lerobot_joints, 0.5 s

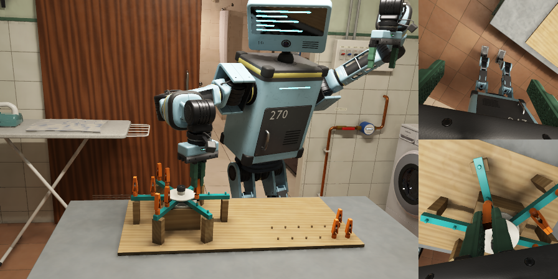R joints 75 77 -53 79 -98 98 -9, 425 -605 1039, 0 0 -100, 15 -99 0, 11. L joints 143 28 -85 82 124 -116 63, 404 154 1373, 0 0 -100, 0 -100 0, 110. Torso joints 493. Base. Camera 1293 -1052 1445, -84 47 -27, 47 88 4
{"right_j1.pos": 75.4, "right_j2.pos": 76.9, "right_j3.pos": -52.6, "right_j4.pos": 78.8, "right_j5.pos": -98.2, "right_j6.pos": 98.4, "right_j7.pos": -9.4, "right_grip.pos": 10, "left_j1.pos": 142.8, "left_j2.pos": 28.3, "left_j3.pos": -85.3, "left_j4.pos": 82.1, "left_j5.pos": 124.0, "left_j6.pos": -115.7, "left_j7.pos": 63.4, "left_grip.pos": 100, "t1.pos": 493.4, "forward.pos": 0.0, "left.pos": 0.0, "turn_left.pos": 0.0}

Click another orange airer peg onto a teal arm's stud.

{"right_j1.pos": 73.5, "right_j2.pos": 76.5, "right_j3.pos": -53.2, "right_j4.pos": 78.4, "right_j5.pos": -98.2, "right_j6.pos": 95.9, "right_j7.pos": -9.4, "right_grip.pos": 0, "left_j1.pos": 142.8, "left_j2.pos": 28.3, "left_j3.pos": -85.3, "left_j4.pos": 82.1, "left_j5.pos": 124.0, "left_j6.pos": -115.7, "left_j7.pos": 63.4, "left_grip.pos": 100, "t1.pos": 493.4, "forward.pos": -0.1, "left.pos": 0.0, "turn_left.pos": 0.0}
